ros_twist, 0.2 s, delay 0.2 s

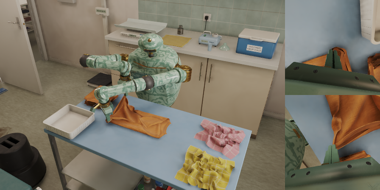R 359 -90 92, 0 1 -100, 99 -14 0, 0. L 613 -68 53, -14 -1 -99, -56 -82 9, 3. Base. Camera 1610 735 1001, -75 -41 -52, -48 88 -2

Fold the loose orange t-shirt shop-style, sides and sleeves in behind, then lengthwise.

right_twist: {linear: {x: 0.000, y: 0.000, z: 0.000}, angular: {x: 0.00, y: 0.00, z: 0.00}}
right_gripper: {position: 0.000}
left_twist: {linear: {x: 0.000, y: 0.000, z: 0.000}, angular: {x: 0.00, y: 0.00, z: 0.00}}
left_gripper: {position: 0.004}
cmd_vel: {linear: {x: 0.000, y: 0.000}, angular: {z: 0.00}}
